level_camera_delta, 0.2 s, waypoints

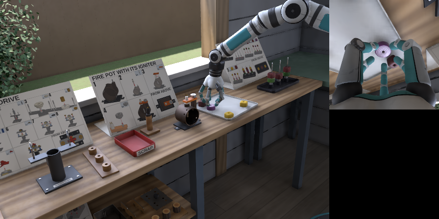R 203 616 1492, -12 99 9, -65 -15 74, 53, tips 0 -34 146, 33 -10 147, 20 28 147, -20 28 146, -33 -11 146. Base. Camera 665, -3 40 92, 100 7 0

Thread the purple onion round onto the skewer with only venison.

R501500502500500500501t500500500i500500500m500500500r500500500l500500500 B500500500
